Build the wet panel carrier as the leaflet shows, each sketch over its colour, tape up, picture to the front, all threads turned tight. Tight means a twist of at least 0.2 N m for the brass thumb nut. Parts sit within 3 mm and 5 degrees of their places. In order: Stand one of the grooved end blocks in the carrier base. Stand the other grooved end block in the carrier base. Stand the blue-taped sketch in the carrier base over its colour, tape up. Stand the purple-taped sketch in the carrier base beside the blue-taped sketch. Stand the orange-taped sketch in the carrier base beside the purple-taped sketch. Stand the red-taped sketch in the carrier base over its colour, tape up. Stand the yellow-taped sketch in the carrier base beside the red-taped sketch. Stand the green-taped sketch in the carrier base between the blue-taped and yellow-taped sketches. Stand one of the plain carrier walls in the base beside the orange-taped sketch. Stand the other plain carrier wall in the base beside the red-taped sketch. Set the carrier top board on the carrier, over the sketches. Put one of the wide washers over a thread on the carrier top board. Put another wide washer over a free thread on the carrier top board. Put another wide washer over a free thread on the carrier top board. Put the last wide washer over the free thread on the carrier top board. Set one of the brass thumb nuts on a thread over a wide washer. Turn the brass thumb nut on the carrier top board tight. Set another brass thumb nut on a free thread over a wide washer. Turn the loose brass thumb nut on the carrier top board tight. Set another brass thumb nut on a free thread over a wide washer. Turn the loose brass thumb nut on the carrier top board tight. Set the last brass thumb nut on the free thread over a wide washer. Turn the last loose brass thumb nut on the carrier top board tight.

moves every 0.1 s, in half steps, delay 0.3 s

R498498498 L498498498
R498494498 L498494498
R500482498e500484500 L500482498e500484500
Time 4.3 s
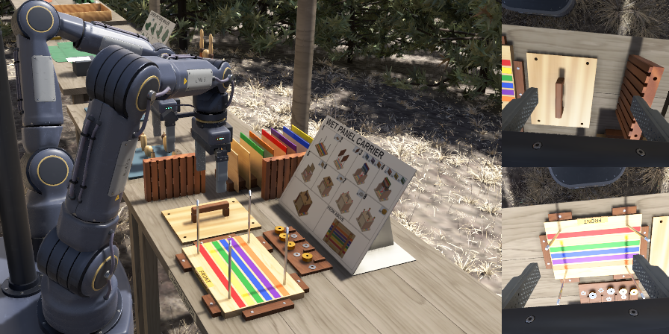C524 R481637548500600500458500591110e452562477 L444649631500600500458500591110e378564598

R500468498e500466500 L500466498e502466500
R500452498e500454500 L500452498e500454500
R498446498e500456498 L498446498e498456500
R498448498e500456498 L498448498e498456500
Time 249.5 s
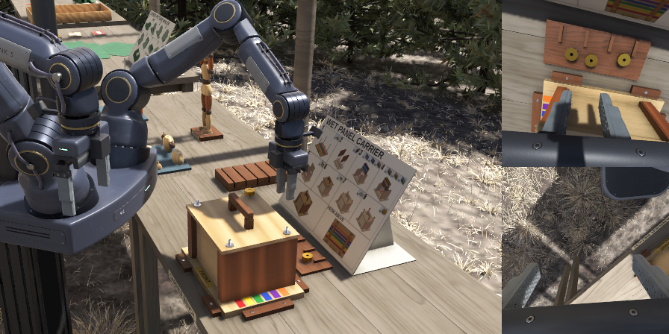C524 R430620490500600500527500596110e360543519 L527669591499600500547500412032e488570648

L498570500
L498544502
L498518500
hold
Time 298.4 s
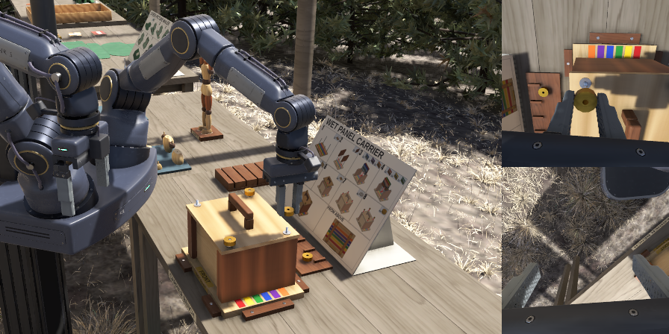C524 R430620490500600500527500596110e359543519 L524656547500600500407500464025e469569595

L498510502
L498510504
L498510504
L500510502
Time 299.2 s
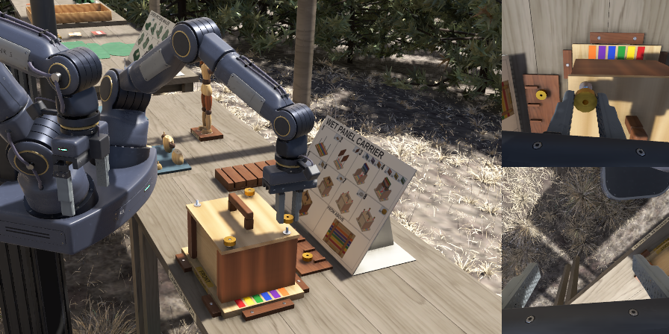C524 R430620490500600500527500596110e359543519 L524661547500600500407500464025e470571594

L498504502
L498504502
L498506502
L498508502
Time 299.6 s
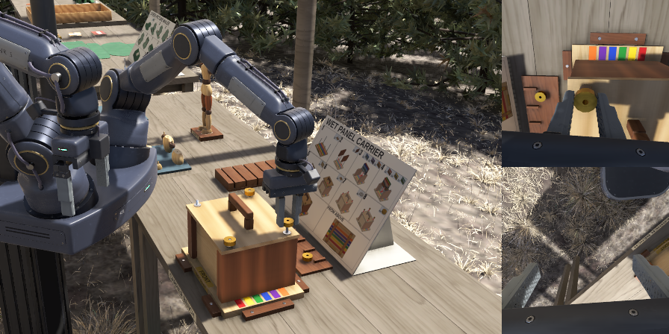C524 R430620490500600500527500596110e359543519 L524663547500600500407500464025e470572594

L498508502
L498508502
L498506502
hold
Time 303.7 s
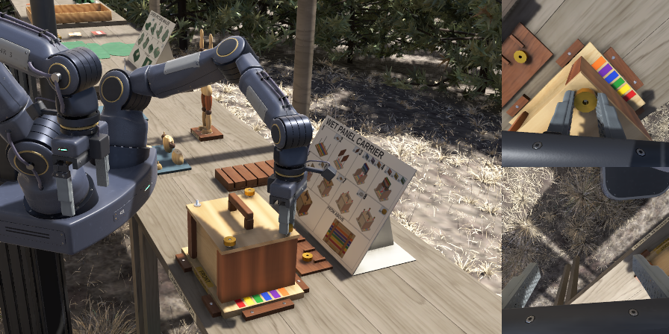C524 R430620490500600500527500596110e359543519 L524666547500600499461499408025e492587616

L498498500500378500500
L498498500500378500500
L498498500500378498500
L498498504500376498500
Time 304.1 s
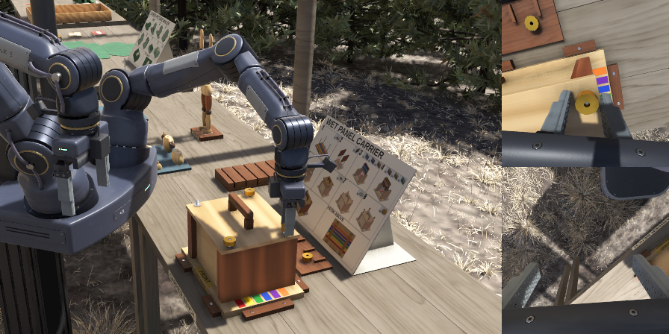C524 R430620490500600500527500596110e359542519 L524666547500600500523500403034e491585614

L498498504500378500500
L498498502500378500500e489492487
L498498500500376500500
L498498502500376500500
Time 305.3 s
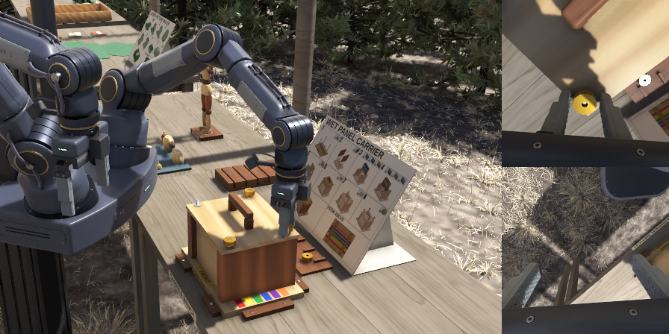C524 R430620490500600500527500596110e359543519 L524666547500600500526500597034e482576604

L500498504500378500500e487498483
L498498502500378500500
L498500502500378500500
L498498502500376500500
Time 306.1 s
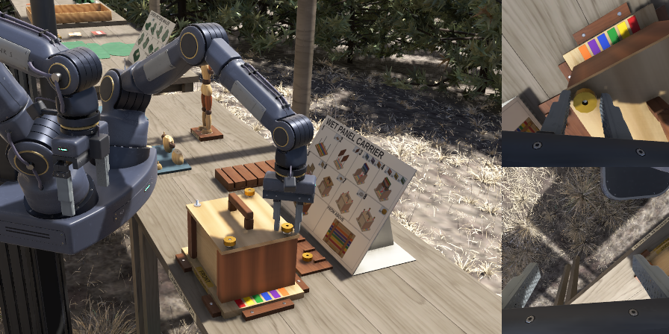C524 R430620490500600500527500596110e359543519 L524666547499600500400499505034e473573596

hold
hold
L498498502500500498500
hold
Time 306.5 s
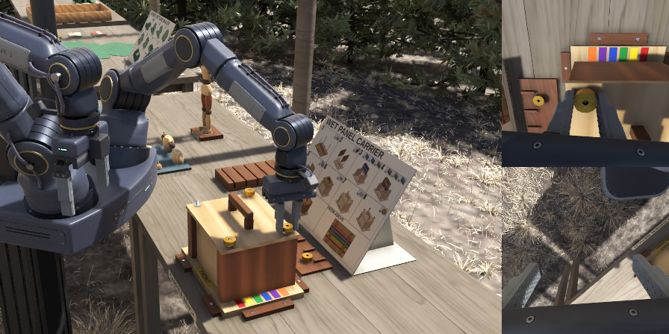C524 R430620490500600500527500596110e359543519 L524666547499600500406499465026e471573594

hold
L498498502500548500500
L498498502500594500500
L498500502500616500500
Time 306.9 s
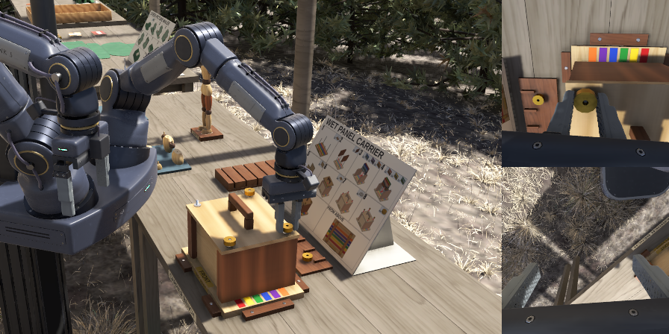C524 R430620490500600500527500596110e359543519 L524666547500600500407500464026e471573593

L498500502500618500500
L498500502500618500500
L498500502500618500500
L496500502500618500500
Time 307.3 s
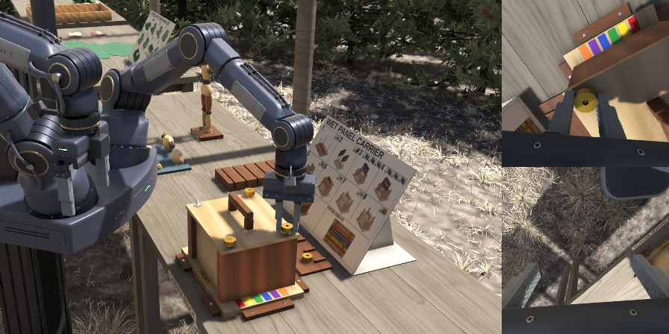C524 R430620490500600500527500596110e359543519 L524666547500600500404500527026e474573596

L496500504500618500500e524508526
L496500504500616502500
L496500504500618502500
L496500504500616502500
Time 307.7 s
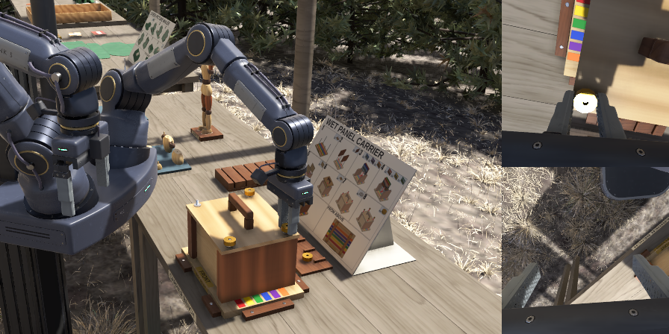C524 R430620490500600500527500596110e359543519 L524666547500600500456500590026e478574600

L496500504500618502500
L496500506500618502500
L496500506500618502500
L496500506500618502500
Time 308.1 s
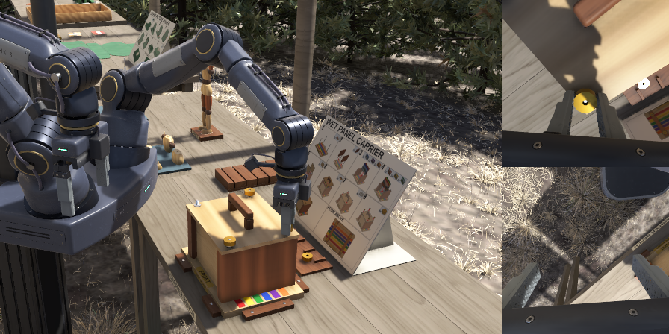C524 R430620490500600500527500596110e359543519 L524666546500600500538500592026e482576605

L496500506500618500500
L496500506502618500500
L498500506502616500500
L498500506502618500500
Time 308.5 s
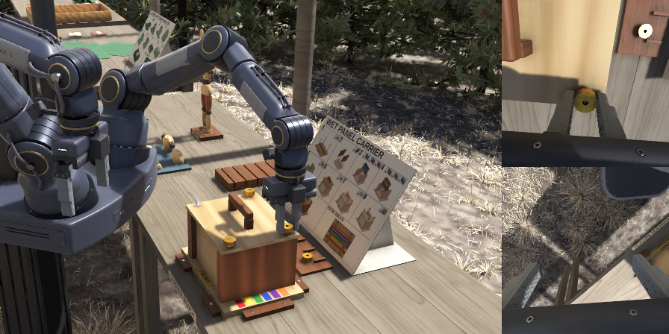C524 R430620490500600500527500596110e359543519 L524666546500600500590500543026e485578608

L499500508500618500500e517518517
L498500506500618500500e517520517
L500500506502618500500
L500500506502618500500
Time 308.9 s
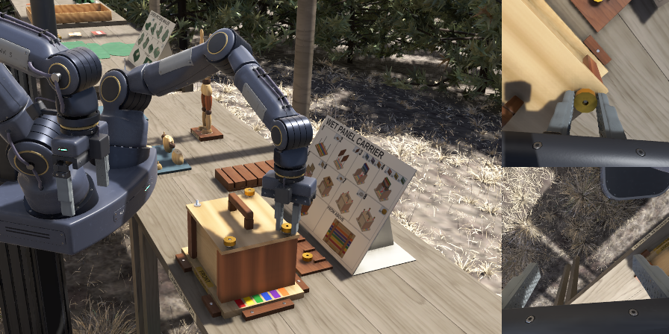C524 R430620490500600500527500596110e359543519 L524666546500600500587500451026e488581611

L500500506500618500500
L500500506500618500500
L500500506500610500500
L500500504500568500500
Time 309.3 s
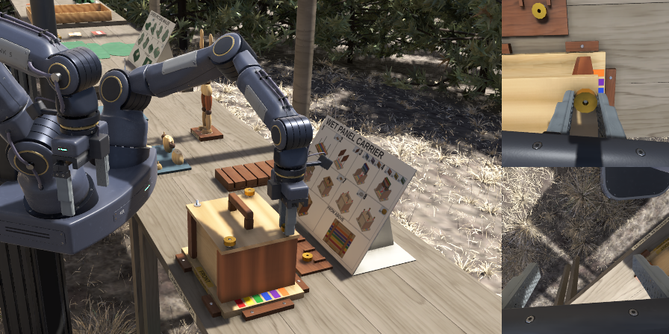C524 R430620490500600500527500596110e359543519 L524666546500600500521500402026e491584614

L500500504500526500500
hold
hold
L500500504500490500510
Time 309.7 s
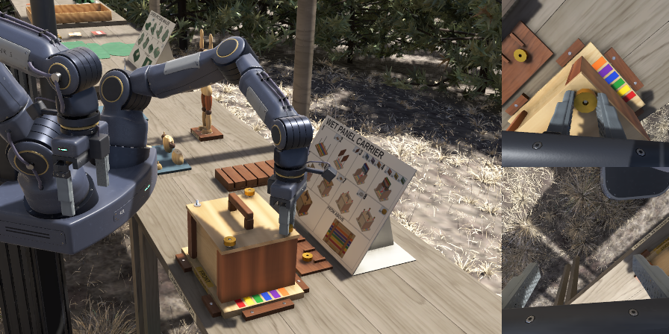C524 R430620490500600500527500596110e359543519 L524666547500600500460500409026e492587615

L500500504500474500508
L500500504500436500500e498498498
L498498502500400500500
L498498500500382500500
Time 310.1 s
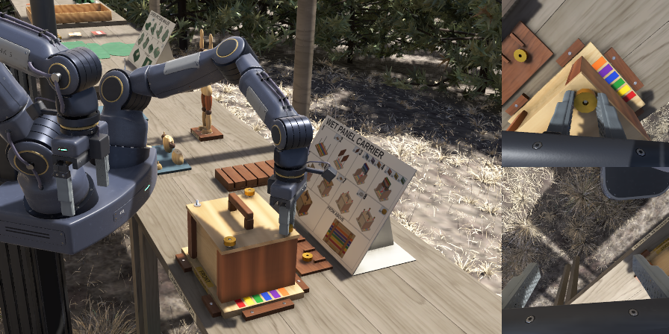C524 R430620490500600500527500596110e359543519 L524666547500600500463500407028e492587615

L498496500500376498500
L498498502500378500500
L498498502500376500500
L498498502500378500500e491490489
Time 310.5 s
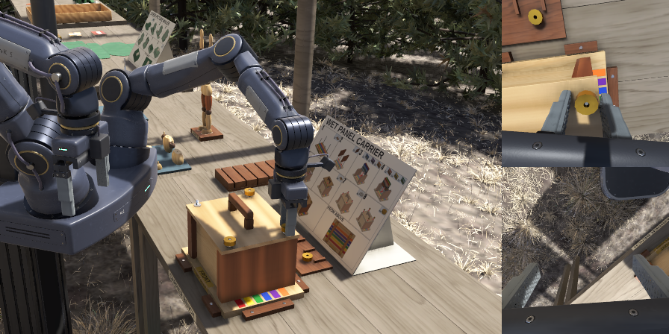C524 R430620490500600500527500596110e359543519 L524667547500600500533500405034e491585614

L498498502500376500500
L498500504500376500500
L498498502500378500500
L498498502500374500500
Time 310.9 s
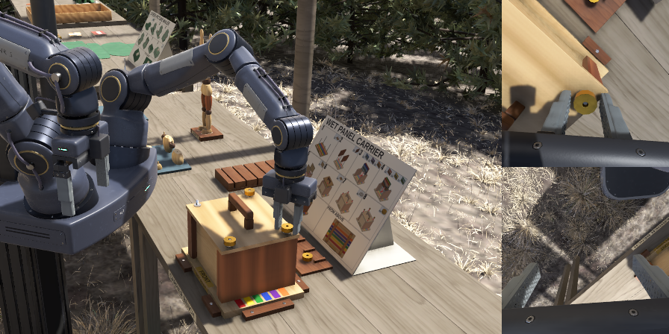C524 R430620490500600500527500596110e359543519 L524666547500600500594500466034e488582612

L498498502500378500500
L498498502500376500500
L498498502500376500500
L500498502500376500500
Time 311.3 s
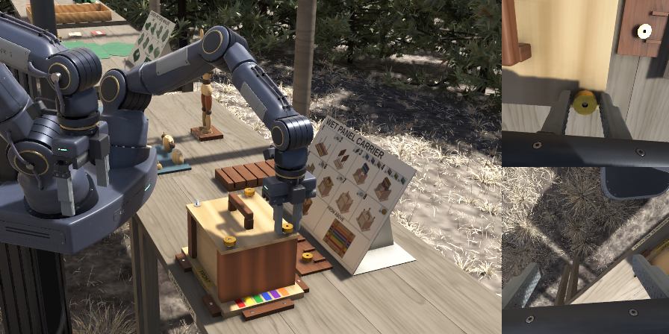C524 R430620490500600500527500596110e359542519 L524667547500600500586500551034e485579608

L498498502500378500500
L498498504500378500500e487494485
L498498502500376500500
L498498502500376500500
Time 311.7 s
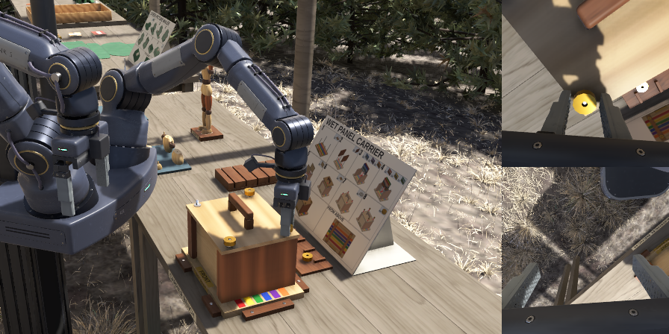C524 R430620490500600500527500596110e359542519 L524667547500600500514500599034e482576604

L498498502500376500500
L498498504500376500500
L498500502500378500500
L498498502500376498500
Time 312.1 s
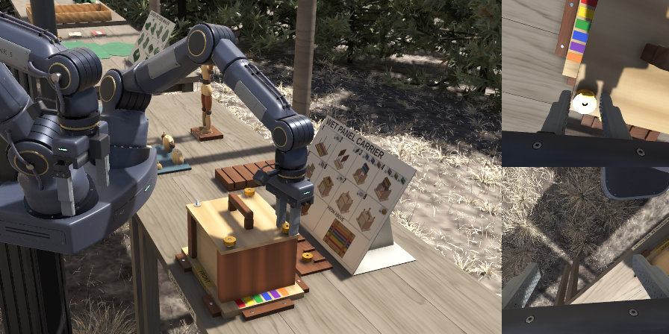C524 R430620490500600500527500596110e359543519 L524666547499600500432500574034e478574600

L500498502500384498466
L500498502500416500500
L498500502500454500500
L498500502500482500500
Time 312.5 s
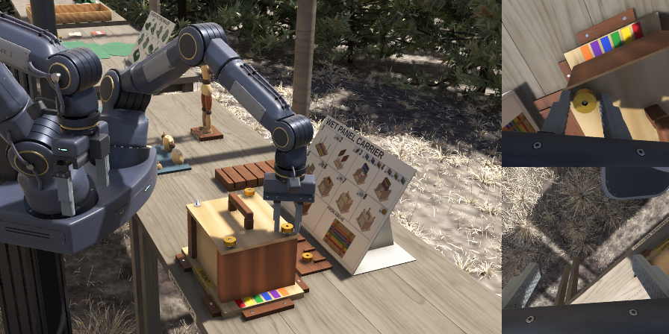C524 R430620490500600500527500596110e359543519 L524667547500600500400500506034e473573596

L498498502
L498498502500500500500
hold
hold
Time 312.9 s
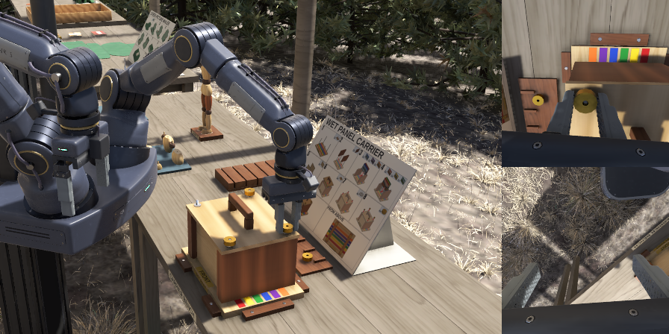C524 R430620490500600500527500596110e359543519 L524667547500600500407500464026e471573593

hold
L498498502500548500500
L498498502500594500500
L498498502500616500500
L498498502500616500500e526506526
L498498502500618500500
L498498502500618500500
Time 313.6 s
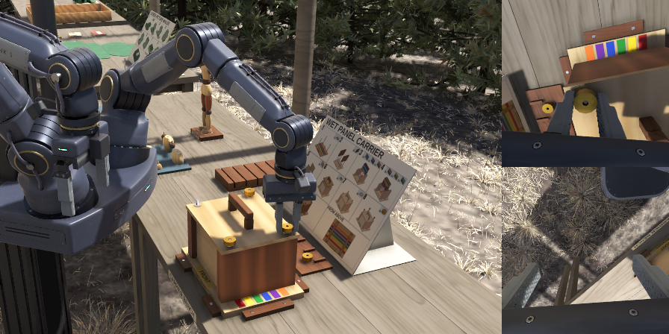C524 R430620490500600500527500596110e359543519 L524667547500600500400500496026e473573595

L496498502500616502500
L496498502500616502500
L496498504500618502500
L496498504500618502500
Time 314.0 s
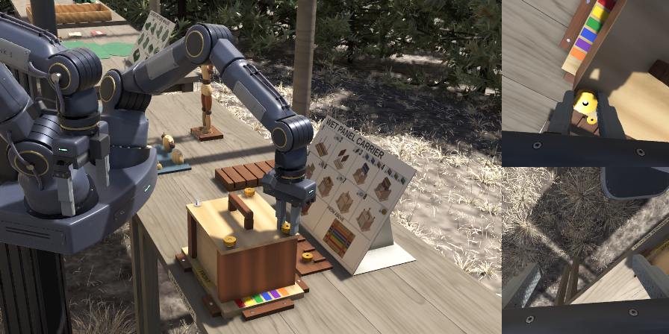C524 R430620490500600500527500596110e359543519 L524667547500600500431500572026e477574600

L496498504500620502500
L496498504500616502500
L496498504500618502500
L496498506500618500500
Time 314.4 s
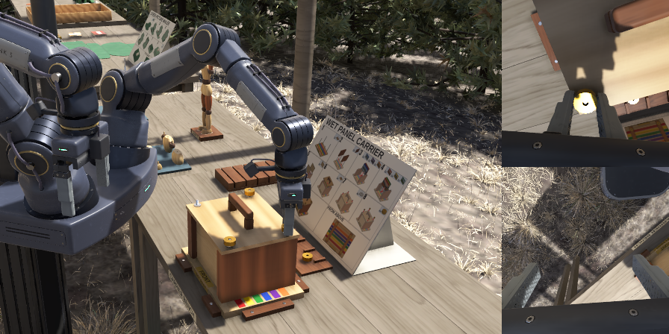C524 R430620490500600500527500596110e359543519 L525667546501600500508500600026e481576604

L496498506500618500500
L496498506502616500500
L496498506502618500500e519520517
L498498506502618500500
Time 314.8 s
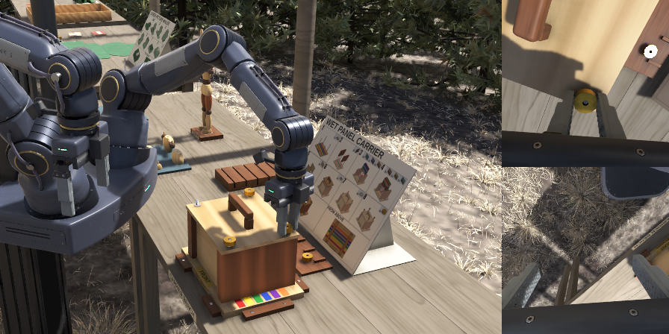C524 R430620490500600500527500596110e359543519 L524667546500600500580500560026e484578607

L498498506502616500500
L498498506502616500500
L498498506500618500500
L498498506500618500500
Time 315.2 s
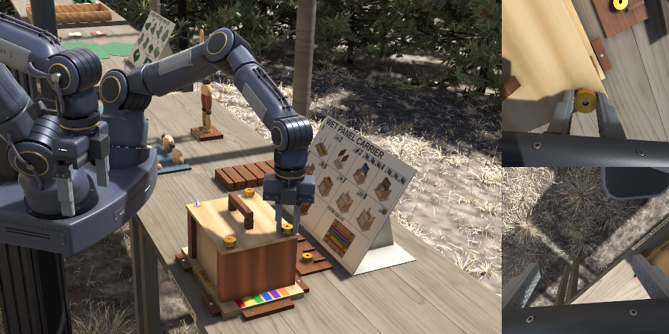C524 R430620490500600500527500596110e359543519 L524667546500600500598500480026e488581611

L500498506500618500500
L500498506500620500500
L500498506500616500500
L500498504500608500500e513520509
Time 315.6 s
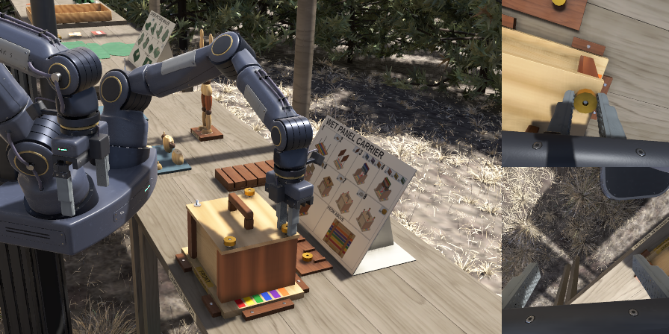C524 R430620490500600500527500596110e359543519 L524667546500600500560500420026e490584613

L500498504500570500500
L500498504500528500500
hold
hold
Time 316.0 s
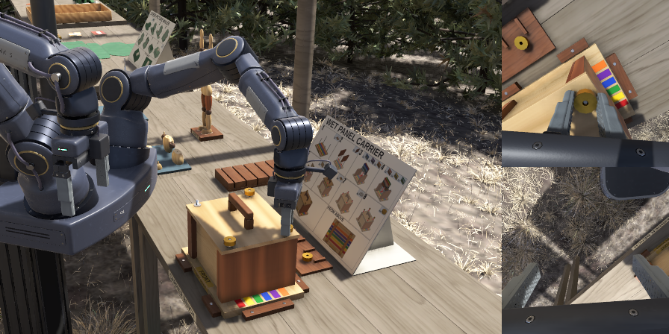C524 R430620490500600500527500596110e359543519 L524667546500600500479500402026e492587616

L500498504500488500510
L500498504500472500508
L500498504500434500500
L500498504500398500500
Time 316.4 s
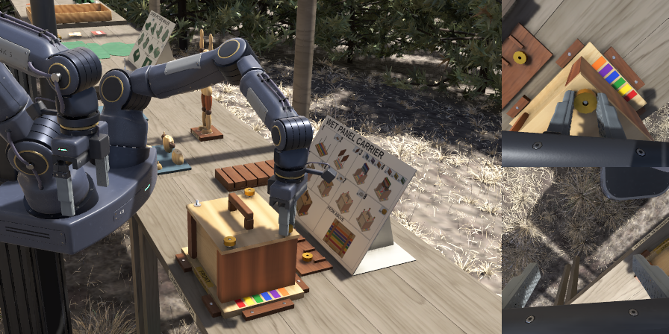C524 R430620490500600500527500596110e359542519 L524667547500600500458500409026e493588616

L498498502500378500500
L498498502500376500500
L498500502500376500500e491490487
L498500502502378500500
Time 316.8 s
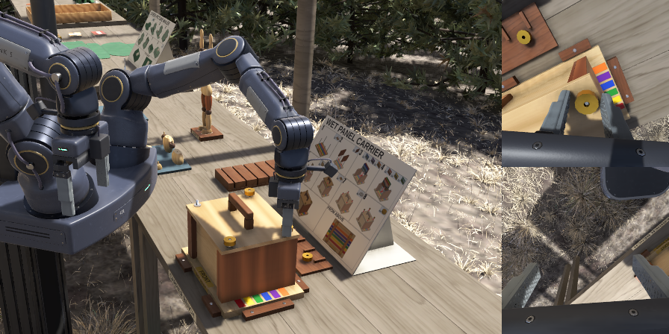C524 R430620490500600500527500596110e359542519 L524667547500600500500500400034e492586615

L498498502500378500500
L498496502500378500500
L498498504500376500500
L498500502500376500500
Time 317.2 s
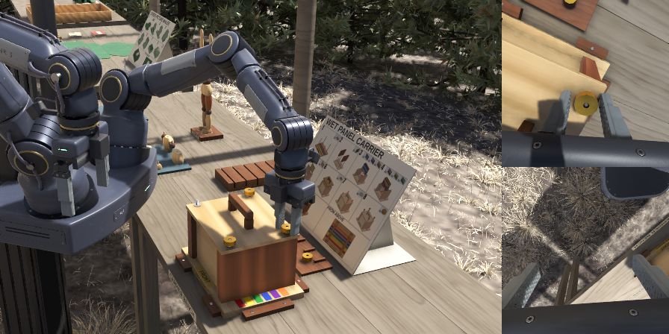C524 R430620490500600500527500596110e359543519 L524667547500600500571500429034e489583612

L498498502500376500500
L498498502500376500500e487490485
L500498502500376500500
L500498502500376500500
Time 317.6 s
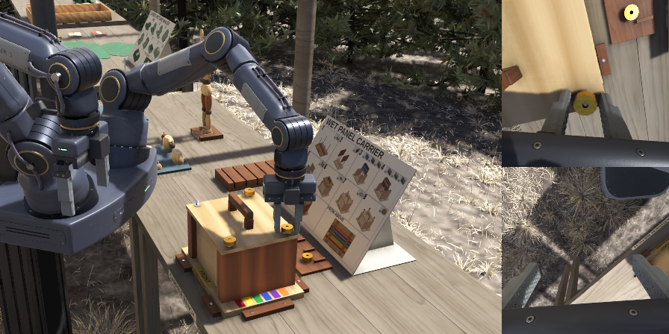C524 R430620490500600500527500596110e359543519 L524667547500600500600500509034e486579609

L498498502500374500500
L498498502500376500500
L498498504500378500500
L498498502500378500500
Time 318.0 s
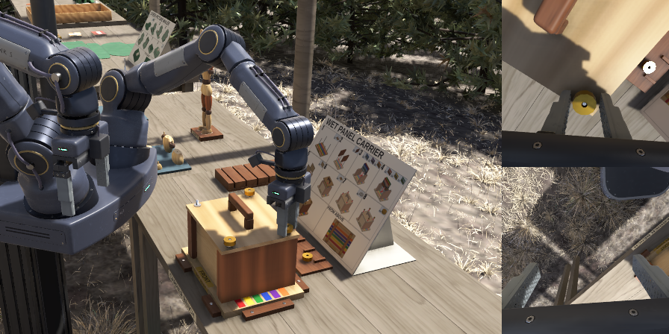C524 R430620490500600500527500596110e359543519 L524667547500600500547500589034e483577606

L498498502500374500500
L498498502500376500500e485496481
L498498502500376500500
L498500504500378500500
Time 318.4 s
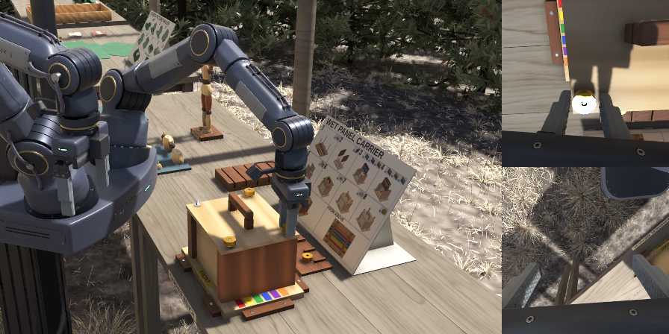C524 R430620490500600500527500596110e359543519 L524667547500600500461500592034e479575601

L498498502500378498500
L500498502500382498466
L498498502500418500500
L498498502500454500500
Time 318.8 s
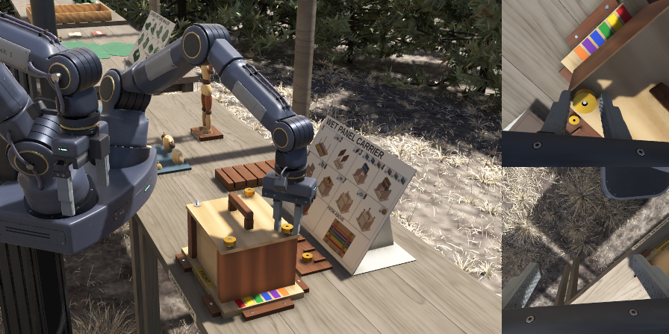C524 R430620490500600500527500596110e359543519 L524667547499600500404499527034e475573597

L498498502500482500500
hold
hold
hold
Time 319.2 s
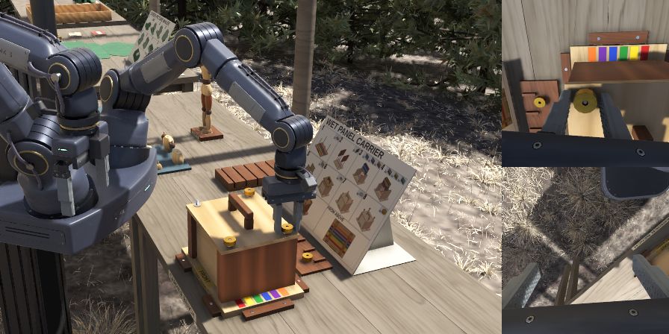C524 R430620490500600500527500596110e359543519 L524667547500600500406500466034e471573594

hold
hold
hold
L498500502500546500500
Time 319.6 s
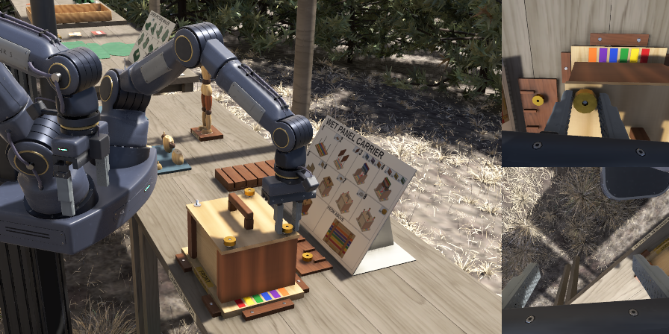C524 R430620490500600500527500596110e359543519 L524667547500600500407500464030e471573593

L498500502500594500500
L498500502500614500500
L498500502500618500500e526506526
L498500502500616502500
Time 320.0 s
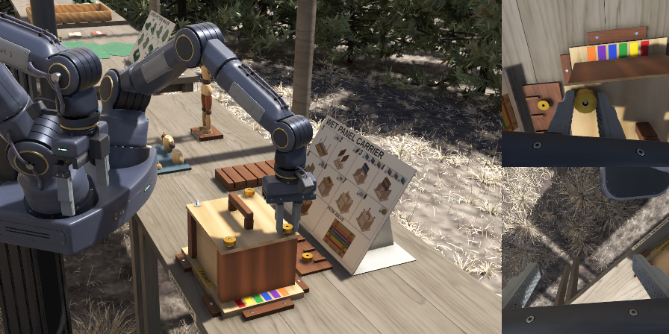C524 R430620490500600500527500596110e359543519 L524667547500600500401500485024e472573594

L498500502500618502500
L496500504500616502500
L496500504500616502500
L496500504500616502500
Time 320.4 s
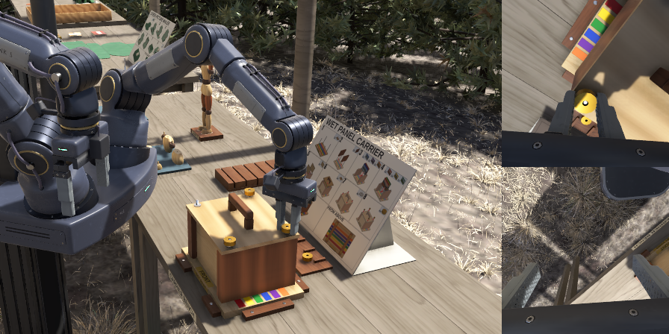C524 R430620490500600500527500596110e359543519 L524667547500600500417500556024e477574599

L496500504500620502500
L496500504500618502500
L496500504502618500500
L496500504502616500500
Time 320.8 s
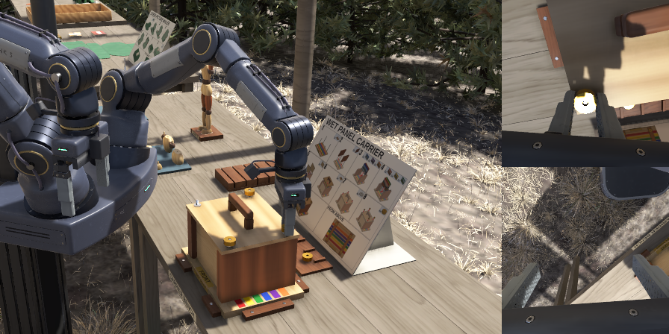C524 R430620490500600500527500596110e359543519 L524667546500600500497500600024e480575603

L496500506502618502500
L496500506502618500500
L496500506502618500500e519518519
L496500506502618500500
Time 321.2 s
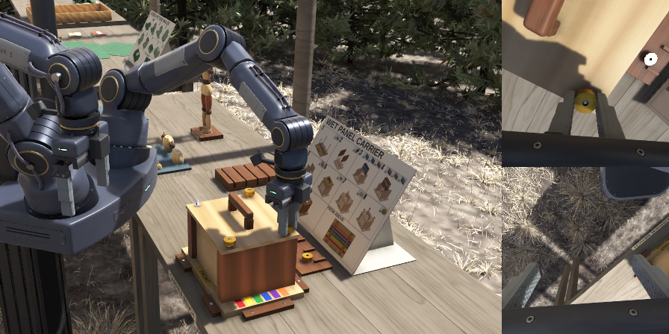C524 R430620490500600500527500596110e359543519 L524667546500600500572500569024e484577606

L498500506500618500500
L498500506500618500500
L498500506502618500500
L498500506502618500500
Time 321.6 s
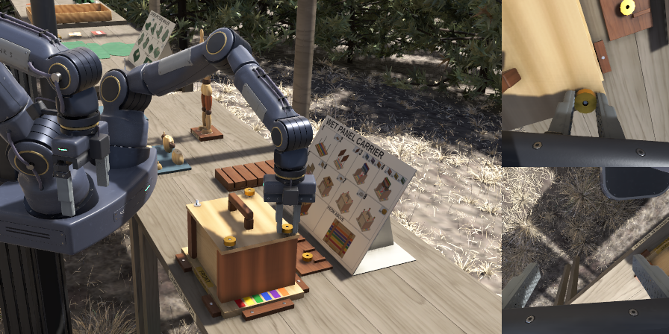C524 R430620490500600500527500596110e359543519 L524667546500600500600500492024e487580610

L498500506500618500500
L500500506500616500500
L500500506500618500500
L500500506500616500500e513520511
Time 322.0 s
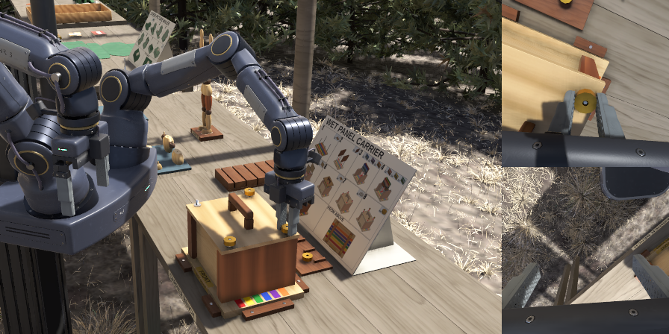C524 R430620490500600500527500596110e359543519 L524667546500600500560500420024e490583613

L500500504500608500500
L500500504500570500500
hold
L500500504500504500500
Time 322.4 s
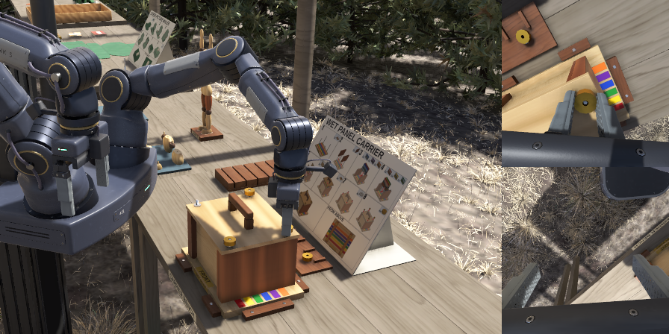C524 R430620490500600500527500596110e359543519 L524667546500600500479500402024e492586615

hold
L500500504500498500510
L500500504500490500500
L500500504500474500500
L500500504500434500500
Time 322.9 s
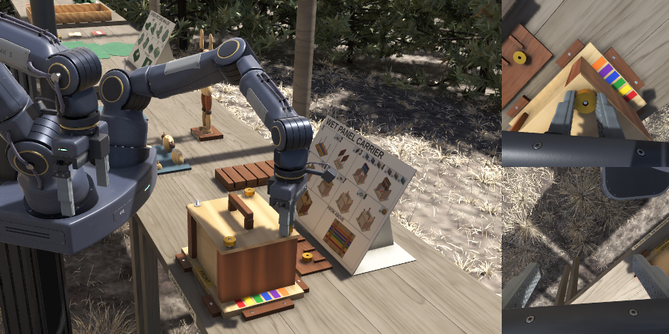C524 R430620490500600500527500596110e359543519 L524667547500600500459500409024e493588616

L498500502500398500500
L498498500500378500500e491488491
L498496502500378500500
L498498502500376500500
